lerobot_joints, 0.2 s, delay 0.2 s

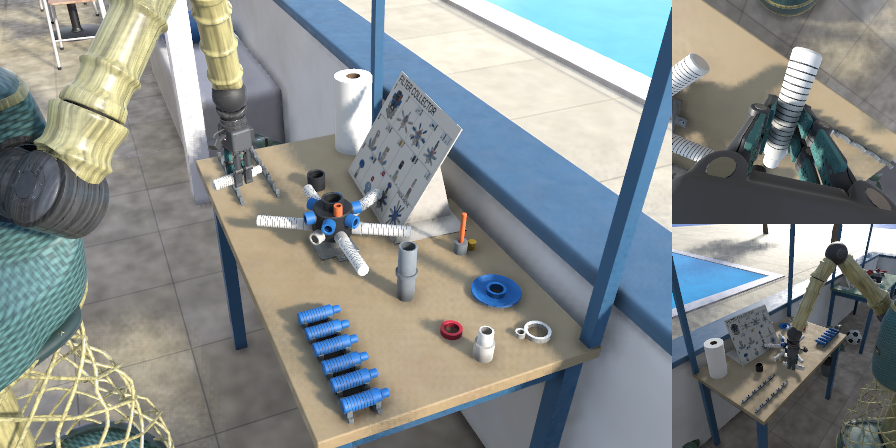R joints 136 0 15 114 -25 -25 56, 660 -92 922, 1 0 -100, 37 93 0, 27. Torso joints 673. Base. Camera -445 -1096 1775, 69 44 -57, 53 -85 -2
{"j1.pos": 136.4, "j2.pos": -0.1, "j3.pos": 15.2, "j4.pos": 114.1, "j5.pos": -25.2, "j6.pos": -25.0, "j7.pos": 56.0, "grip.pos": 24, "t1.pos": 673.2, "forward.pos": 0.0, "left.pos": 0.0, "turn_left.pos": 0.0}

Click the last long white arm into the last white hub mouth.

{"j1.pos": 140.8, "j2.pos": 5.3, "j3.pos": 8.2, "j4.pos": 125.2, "j5.pos": -30.7, "j6.pos": -18.5, "j7.pos": 48.9, "grip.pos": 0, "t1.pos": 673.2, "forward.pos": 0.0, "left.pos": 0.0, "turn_left.pos": 0.0}
